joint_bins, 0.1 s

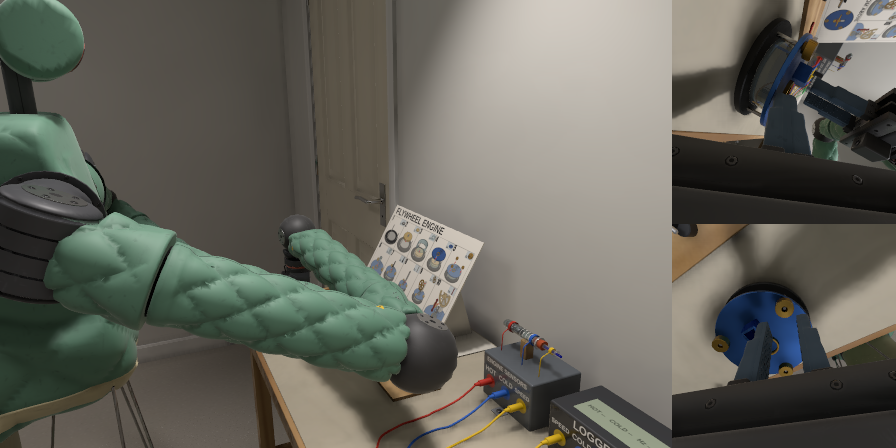R joints 65 17 -83 116 -112 100 116, 544 136 76, 0 0 -100, -35 -94 0, 26. L joints 5 77 -47 136 153 3 -3, 494 221 51, 53 -78 -31, 32 -16 94, 0. Torso joints 688. Base. Camera 178 -965 615, 37 89 -26, 92 -40 -5

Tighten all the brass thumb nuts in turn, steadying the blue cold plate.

130 126 124 129 130 126 102 60 128 128 128 128 128 128 128 0 128 128 128 128
